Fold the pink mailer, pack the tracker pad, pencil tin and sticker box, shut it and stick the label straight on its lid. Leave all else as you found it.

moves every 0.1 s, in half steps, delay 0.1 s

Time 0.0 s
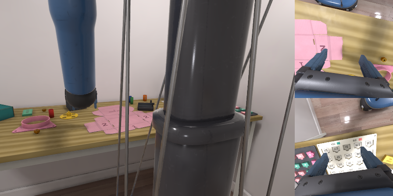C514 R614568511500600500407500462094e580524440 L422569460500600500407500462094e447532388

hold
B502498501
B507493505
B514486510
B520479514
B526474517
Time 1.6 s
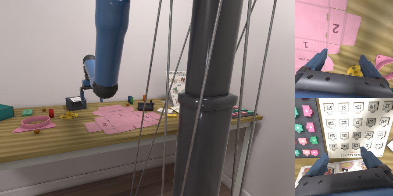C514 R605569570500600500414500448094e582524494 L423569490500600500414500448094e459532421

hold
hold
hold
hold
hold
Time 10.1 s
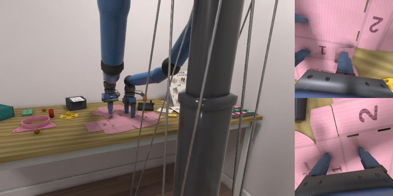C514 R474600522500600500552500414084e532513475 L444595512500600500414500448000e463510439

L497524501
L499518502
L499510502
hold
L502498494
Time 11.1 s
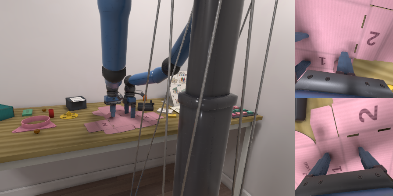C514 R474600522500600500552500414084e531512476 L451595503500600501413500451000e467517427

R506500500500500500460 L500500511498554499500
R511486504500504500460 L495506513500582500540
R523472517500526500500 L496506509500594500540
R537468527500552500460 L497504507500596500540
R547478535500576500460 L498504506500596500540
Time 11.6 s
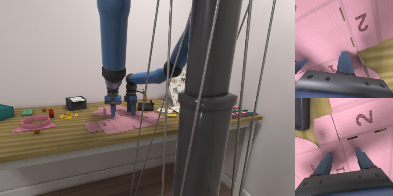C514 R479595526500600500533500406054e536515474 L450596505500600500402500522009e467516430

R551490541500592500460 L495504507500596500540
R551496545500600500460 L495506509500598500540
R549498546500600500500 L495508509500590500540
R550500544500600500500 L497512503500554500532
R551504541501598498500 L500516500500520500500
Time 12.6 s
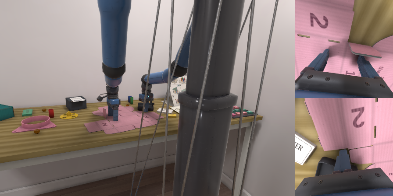C514 R501601543500600500415500448000e543514482 L449600507500600500448500586084e465513435

hold
hold
R493504506 L501516498
R486502510
R481502506
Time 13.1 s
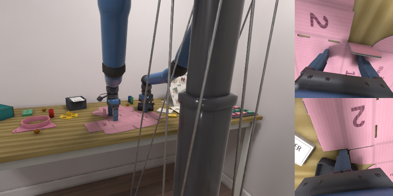C514 R500601544500600500415500448000e542514483 L449600507500600500448500586084e465513435

R482502497
R487502495
R489502496
R491498496
R491494496
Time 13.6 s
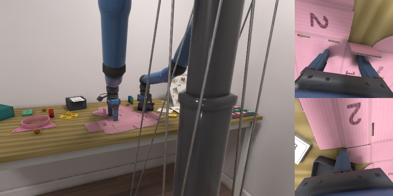C514 R498600544501600501415501448000e541513483 L449600507500600500448500586084e465513435

R489490496
R489484494
R488476493
R484470492
R477464487
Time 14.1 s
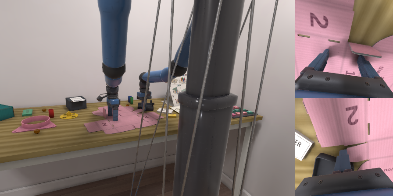C514 R497594543501600501414501448000e542514481 L449600507500600500448500586084e465513435

R472462483
R465468478
R460474476
R453484472
R451494471
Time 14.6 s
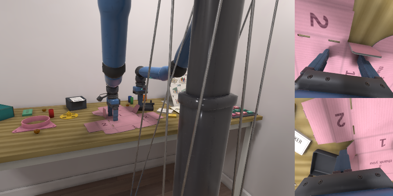C514 R488585537500600501415501448000e540515478 L449600507500600500448500586084e465513435

R451506471
R450510473
R455520477
R465530480
R477540487
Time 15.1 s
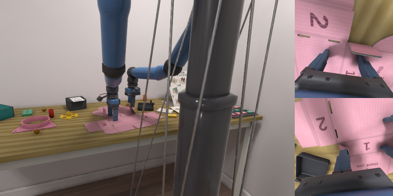C514 R476589530500600500415500448000e533513478 L449600507500600500448500586084e465513435

R485544494
R494540500
R499532504
R501526503
R499518502
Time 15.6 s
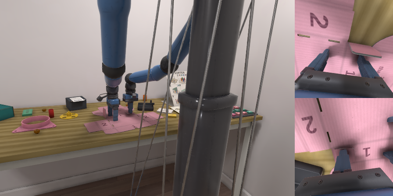C514 R475598529500600500415500448000e530510480 L449600507500600500448500586084e465513435

R499510502
hold
R503502497
R510494485
R530488456
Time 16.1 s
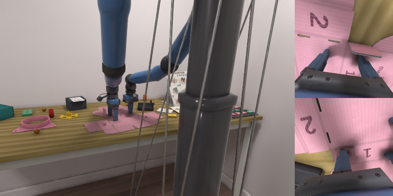C514 R475598527500600500415500448000e532512478 L449600507500600500448500586084e465513435

R545482432500502500530
R551484415501504498500
R548486411501504498500
R544490407498504499500 L503522497
R536494405498504499500 L503526497
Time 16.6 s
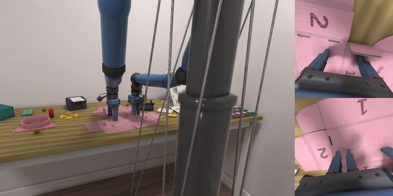C514 R488593504500600501413500450030e552523458 L449600507500600500448500586084e465513435

R526498403
R514500401499502497500
R501502400499504497500
R491504400498504499500
R482512406
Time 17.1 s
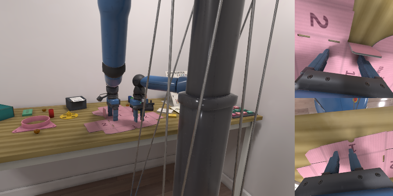C514 R491593476501600501412502453030e564525447 L449600507500600500448500586084e465513435

R475520414498502499500
R472526438498504499500
R470530465
R477522487
hold
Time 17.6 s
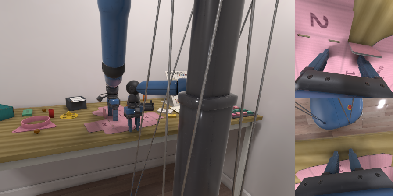C514 R485599461501600501411502455030e561525447 L449600507500600500448500586084e465513435

hold
hold
hold
hold
R497502507
R496502509
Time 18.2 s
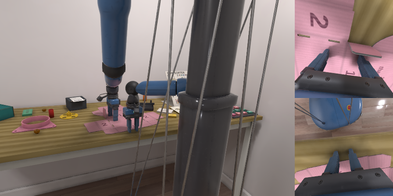C514 R484599461501600501411501455030e561525447 L449600507500600500448500586084e465513435

hold
hold
hold
R493510506
R489518511
R490514515
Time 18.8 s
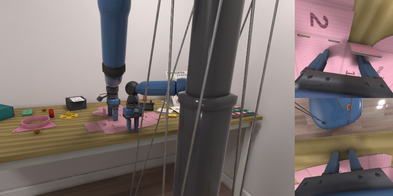C514 R484600462501600501411501455030e559525448 L449600507500600500448500586084e465513435

R488508519
R488508521
R491506518 L504526495
R492502516502502501500
R492498516500502504500
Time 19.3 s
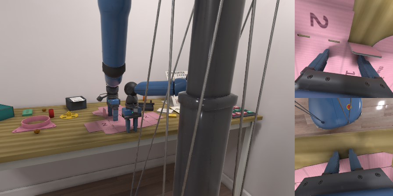C514 R483601463501600499411501454030e558525448 L449600507500600500448500586084e465513436

R492494514497502514500
R491492512492502521500
R493494512493492519500
R492494514497482514500
R492490514507484511500
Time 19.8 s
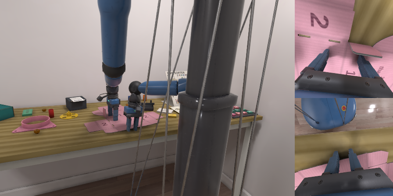C514 R483600465490599493414488450030e564525447 L449600508500600500448500586084e465512436

R490482515517492513500 L504524489
R487476517519498512500 L504522489
R484472520517500506500 L504520489
R481468523506500500500 L504518489
R477462526493500495500 L504518489500500500500
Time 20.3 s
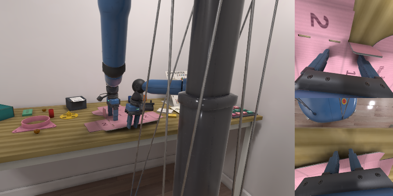C514 R482595467485599503418489444030e567525446 L449600508500600500448500585083e465512436

R475460533488500493500
R473464537487498495500
R471476543493498497500
R470486546
R470498546505500504500
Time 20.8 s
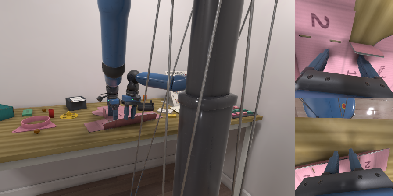C514 R476586475490599493417488446030e555524451 L449600508500600500448500586083e465513435

R470510546511500506500
R473522543514500509500
R478530536517500511500
R487542523517498511500
R491546512515498510500
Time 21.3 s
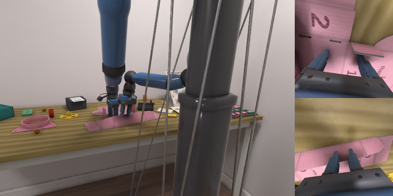C514 R470590486483599504418489444030e553524452 L449600508500600500448500586083e465513435

R495538507511500506500
R499532502503500503500
R500528500
R503526499496500499500
hold
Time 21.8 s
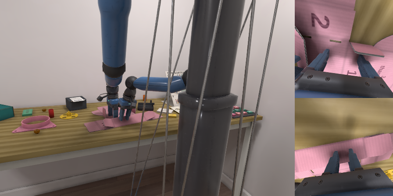C514 R468594488478597513418490443030e554524451 L449600508500600501448499586083e465513436

hold
hold
hold
hold
R504520495
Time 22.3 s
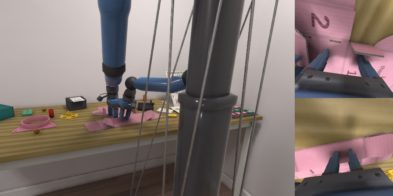C514 R468594488479597514418490443030e554524452 L449600508500600500448500586083e465513436

hold
hold
hold
hold
hold
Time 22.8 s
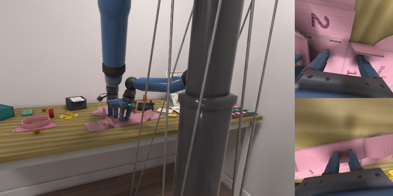C514 R468595488479597514418490443030e554524452 L449600508500600500448500586083e465513435

hold
hold
hold
hold
R504514495
